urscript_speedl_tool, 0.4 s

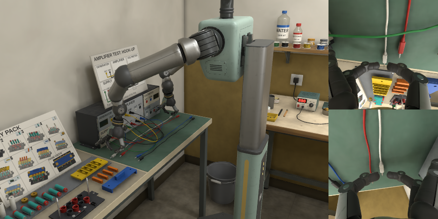R 19 785 1951, 6 97 26, -85 -9 52, 14, tips 0 -17 129, 23 103 129, 0 15 131, -23 103 129. L -293 786 1444, -20 97 -17, 85 8 -52, 14, tips 0 17 129, 23 -103 129, 0 -15 130, -23 -102 129. Base. Camera 815, -1 36 93, 100 3 0

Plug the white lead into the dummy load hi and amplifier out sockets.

speedl(in_tool([0.016, -0.006, 0.059, 0.01, 0.00, 0.02]), a=5) # right
rq_move(227) # right
set_thumb([0.000, 0.000, 0.000]) # right
set_index([0.000, 0.000, 0.000]) # right
set_middle([0.000, 0.000, 0.000]) # right
set_ring([0.000, 0.000, 0.000]) # right
speedl(in_tool([0.016, 0.006, 0.058, -0.03, -0.01, -0.10]), a=5) # left
rq_move(226) # left
set_thumb([0.000, 0.000, 0.000]) # left
set_index([0.000, 0.000, 0.000]) # left
set_middle([0.000, 0.000, 0.000]) # left
set_ring([0.000, 0.000, 0.000]) # left
set_base([0.000, 0.000, 0.000])
